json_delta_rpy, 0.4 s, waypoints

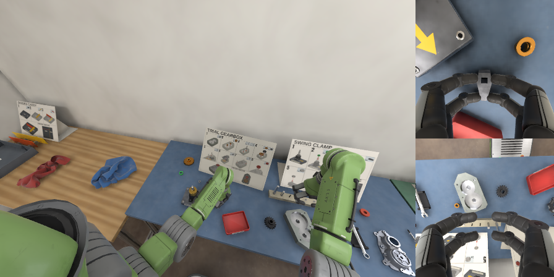R 485 -307 230, 0 0 -100, 0 100 0, 22, tips 18 -19 131, 18 19 130, -18 19 130, -18 -19 131. L 506 44 1, -1 0 -100, 83 -56 -1, 18, tips 18 16 130, 18 -18 130, -18 -13 130, -18 12 130. Base. Camera 114 19 838, 72 18 -67, 24 -97 0

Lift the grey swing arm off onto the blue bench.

{"right": {"position": {"x": 0.3, "y": -0.1, "z": -0.2}, "thumb": {"thumb_x": 0.0, "thumb_y": -0.4, "thumb_z": 0.2}, "index": {"index_x": 0.0, "index_y": 0.0, "index_z": -0.1}, "middle": {"middle_x": 0.0, "middle_y": 0.0, "middle_z": -0.1}, "ring": {"ring_x": 0.0, "ring_y": -0.3, "ring_z": -0.1}}, "left": {"position": {"x": -0.2, "y": 0.1, "z": -1.1}, "rotation": {"roll": 0.2, "pitch": -0.4, "yaw": 0.0}, "grip": 0.20, "thumb": {"thumb_x": 0.0, "thumb_y": 2.7, "thumb_z": 0.0}, "index": {"index_x": 0.0, "index_y": -4.2, "index_z": 0.2}, "middle": {"middle_x": 0.0, "middle_y": -4.1, "middle_z": 0.2}, "ring": {"ring_x": 0.0, "ring_y": 4.0, "ring_z": 0.2}}, "base": {"forward": 0.1, "left": -0.1, "turn_left": 0.0}}
